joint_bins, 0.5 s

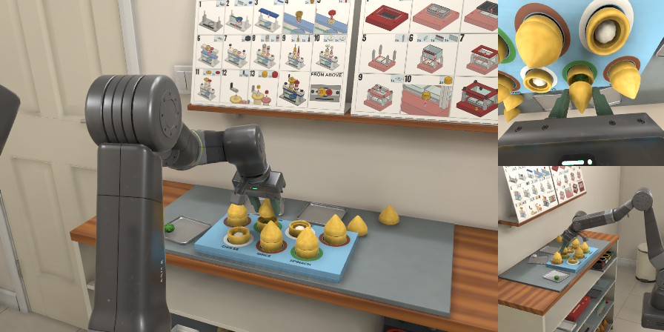R joints 0 28 79 -8 45 16, 653 -90 905, 46 -10 -88, 21 98 0, 40. Torso joints 266. Base. Camera -307 -278 1385, 91 22 -35, 22 -98 -4

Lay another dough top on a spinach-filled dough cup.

129 131 133 131 121 125 139 128 128 128 128
